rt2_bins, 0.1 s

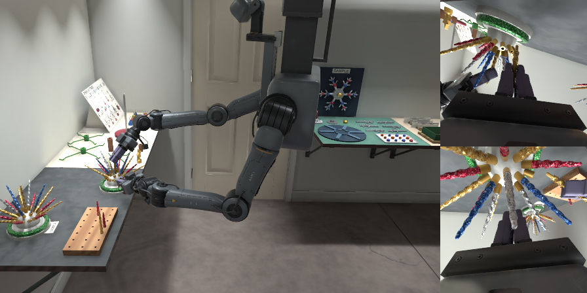R 755 70 905, 41 59 -69, -82 57 -1, 9. L 673 161 854, 85 -46 -26, 43 89 -17, 10. Base. Camera -51 1368 1594, 22 -90 -39, -97 -25 3

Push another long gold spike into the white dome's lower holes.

0 128 128 128 128 128 128 255 127 124 130 121 116 124 254 128 128 128
